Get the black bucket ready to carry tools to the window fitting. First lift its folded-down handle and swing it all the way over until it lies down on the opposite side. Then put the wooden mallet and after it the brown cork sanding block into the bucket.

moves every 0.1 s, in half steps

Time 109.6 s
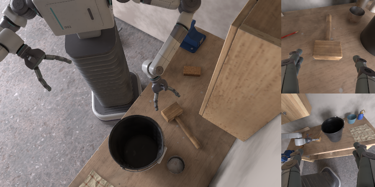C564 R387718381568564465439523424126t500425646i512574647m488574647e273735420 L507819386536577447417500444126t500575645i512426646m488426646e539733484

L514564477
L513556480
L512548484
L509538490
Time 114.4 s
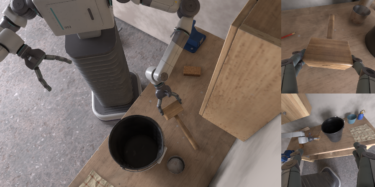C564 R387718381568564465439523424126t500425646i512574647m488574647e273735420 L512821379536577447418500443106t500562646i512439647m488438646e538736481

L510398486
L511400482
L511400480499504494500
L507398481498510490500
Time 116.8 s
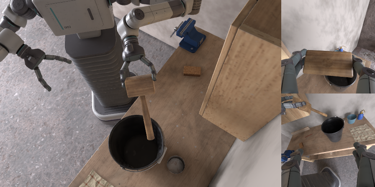C564 R387718381568564465439523424126t500425646i512574647m488574647e273735420 L476708363515526405401512487106t500563646i512439647m488439646e539718475

L453504487479514522500
L462508490483512517500e500506500
L477504498489506510500
L490498502
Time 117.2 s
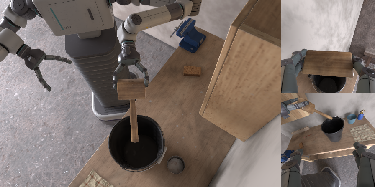C564 R387718381568564465439523424126t500425646i512574647m488574647e273735420 L470709361507518402400500493106t500563646i512439647m488439646e539719474

L497494505498500500500
hold
L500498498500500500500
L498516476510500500500
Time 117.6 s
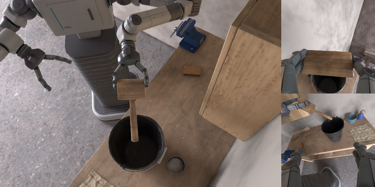C564 R387718381568564465439523424126t500425646i512574647m488574647e273735420 L470710360506519402400500493106t500563646i512439647m488439646e539720474

L498536452520500501500
L494550430528500499500
L495558418534500498500
L494562416536502500500
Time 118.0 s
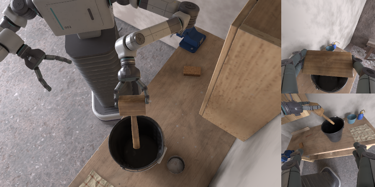C564 R387718381568564465439523424126t500425646i512574647m488574647e273735420 L469723344506541409400502494106t500563646i512439647m488439646e533724460

L495560420536500500500
L495558422536500500500
L493558422536500498500
L497560419536500498500
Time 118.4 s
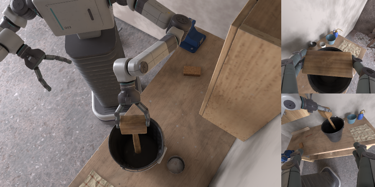C564 R387718381568564465439523424126t500425646i512574647m488574647e273735420 L469738326507565424400504494106t500563646i512439647m488439646e523726443

L496560415536500500500
L496560417536500500500
L495558420536500500500
L497550432530500499500
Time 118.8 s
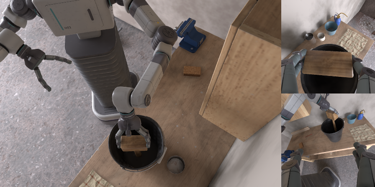C564 R387718381568564465439523424126t500425646i512574647m488574647e273735420 L468752308506583445400505496106t500563646i512439647m488439646e505725426

L497544444524500500500
L498542454522500500500
L500548464520498499500
L500552476516498499500
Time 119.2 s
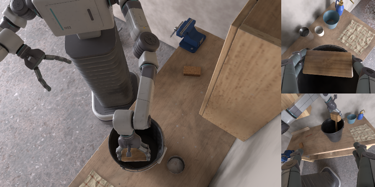C564 R387718381568564465439523424126t500425646i512574647m488574647e273735420 L467764298507591460400506497106t500563646i512439647m488439646e484720415

L500550490510500498500
L502542502506500499500
L505522505
hold
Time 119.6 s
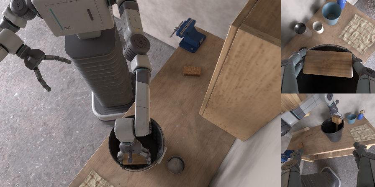C564 R387718381568564465439523424126t500425646i512574647m488574647e273735420 L468772296507593464400506497106t500563646i512439647m488439647e474718412

L501492508500500500500
hold
L499492508502500500500
hold
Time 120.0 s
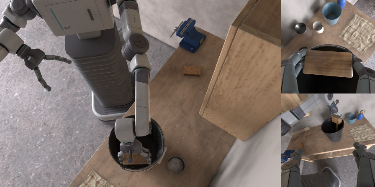C564 R387718381568564465439523424126t500425646i512574647m488574647e273735420 L468772296507593464400506497106t500563646i512439647m488439647e472718412

L499494508
hold
hold
L502496510
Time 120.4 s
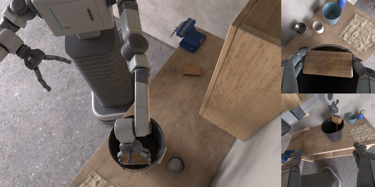C564 R387718381568564465439523424126t500425646i512574647m488574647e273735420 L468772296507593464400506497106t500563646i512439647m488439647e472717412

L502500510
L499504508
L499504508
L500494510
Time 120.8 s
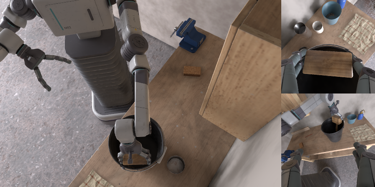C564 R387718381568564465439523424126t500425646i512574647m488574647e273735420 L467773296507593464400506497106t500563646i512439647m488439646e471718412

hold
hold
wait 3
Lt500489501i500508501m500508502
L501498508t500496501i500503501m500503501
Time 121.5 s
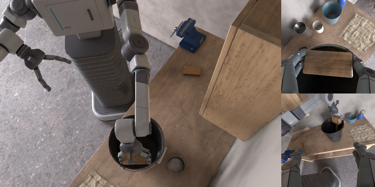C564 R387718381568564465439523424126t500425646i512574647m488574647e273735420 L468773296507593464400506497107t500563646i512439647m488439647e472718412

Lt500501500i500499500m500499500
Li500499500
Lt500502500i500498500m500498500
Lt500502500i500498500m500498500
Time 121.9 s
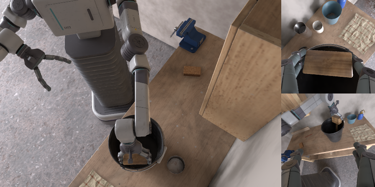C564 R387718381568564465439523424126t500425646i512574647m488574647e273735420 L468773296507593464400506497110t500565646i512437647m488437647e472718412

Lt500505500i500495500m500494500
Lt500507500i500493500m500492500
hold
hold
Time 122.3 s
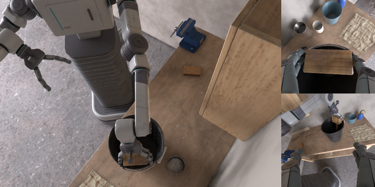C564 R387718381568564465439523424126t500425646i512574647m488574647e273735420 L468773296507593465400506497126t500572646i512429646m488429646e471718412

hold
L499472516
L498448527
L505442540498498500500
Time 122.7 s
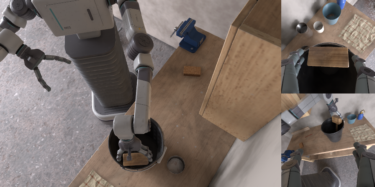C564 R387718381568564465439523424126t500425646i512574647m488574647e273735420 L467767299507593464400507497126t500573646i512429646m488428647e477719413

L513452555498496500500t500498499i500503500m500503500
L526470573498492498500t500492499i500509500m500509500
L535486588498490498500t500489500i500512500m500512500
L543498602497488496500t500489500i500512500m500511500
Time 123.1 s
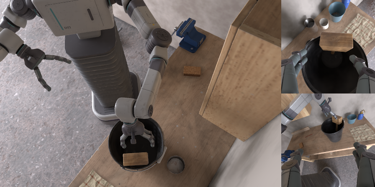C564 R387718381568564465439523424126t500425646i512574647m488574647e273735420 L473762315511592463401508491107t500564646i512439647m488439647e498723422

L547504612497486496500t500492500i500512500m500511500
L550508615497484496500t500494500i500512500m500512500
L550512615497482496500t500495500i500505500m500511500
L547516612495480497500t500494500i500505500m500505500
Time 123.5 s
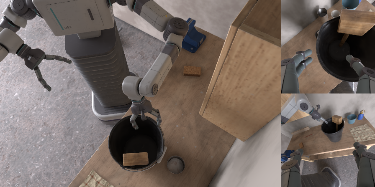C564 R387718381568564465439523424126t500425646i512574647m488574647e273735420 L484765340519590461403511478087t500555646i512450647m488452647e519727439

L549520612495478495500t500493500i500504500m500503500
L549526610495476495500t500501500i500502500
L549530610495476497500t500498500i500505500m500506500
L548534608495476497500i500501500m500501500
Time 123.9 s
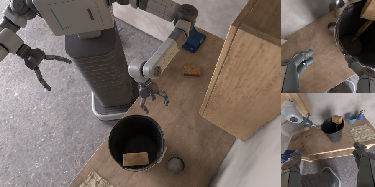C564 R387718381568564465439523424126t500425646i512574647m488574647e273735420 L495771363528588461409512461081t500552646i512454647m488455647e532728459

L550536607495474495500t500497500
L548540606493472495500t500493500i500503500m500503500
L548544604493472495500t500496500i500499500m500499500
L547546602493470495500t500498500
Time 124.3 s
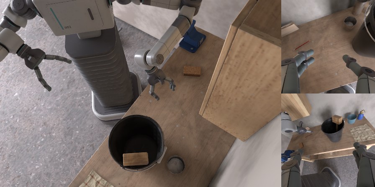C564 R387718381568564465439523424126t500425646i512574647m488574647e273735420 L505780386539584463419513443075t500547646i512455647m488456647e539724479

L547550602493470495500
L545550598493470495500i500499500
L545554598493468495500
L544556596491468495500
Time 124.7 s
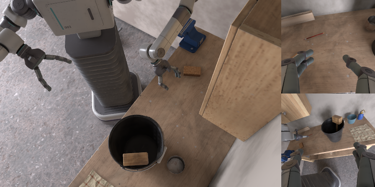C564 R387718381568564465439523424126t500425646i512574647m488574647e273735420 L516792407550581469435511425076t500547646i512454647m488454647e542718495

L544558596491468495500
L545562598491466495500
L544564596491464493500
L542564594491464493500
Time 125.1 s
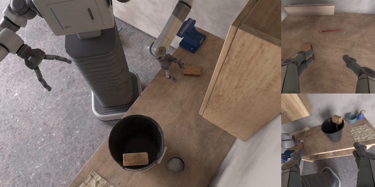C564 R387718381568564465439523424126t500425646i512574647m488574647e273735420 L526806427560577477456508411076t500547646i512454647m488454647e541713503

L542566592491464495500
L541564587489464496500
L538560581489466494500
L529548564493474495500
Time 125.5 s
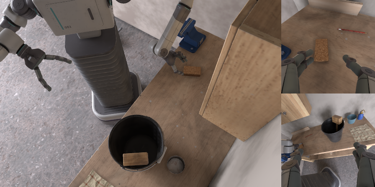C564 R387718381568564465439523424126t500425646i512574647m488574647e273735420 L535820445567573487480502402076t500547646i512454647m488454647e541712505

L520534547495482497500
L509518527498488498500
L502504510
L498496502500500500500
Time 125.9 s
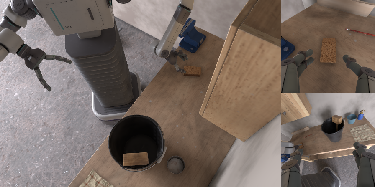C564 R387718381568564465439523424126t500425646i512574647m488574647e273735420 L537824450569572491487500401076t500547646i512454647m488454647e541714504

L498496502
hold
L506512499
L513534496
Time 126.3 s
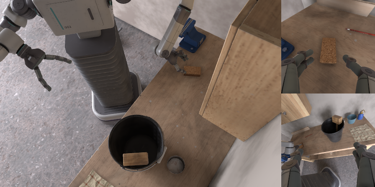C564 R387718381568564465439523424126t500425646i512574647m488574647e273735420 L538826450569572490486500401076t500547646i512454647m488454647e541714504

L519548495
L517546495
L516540497
L514534500
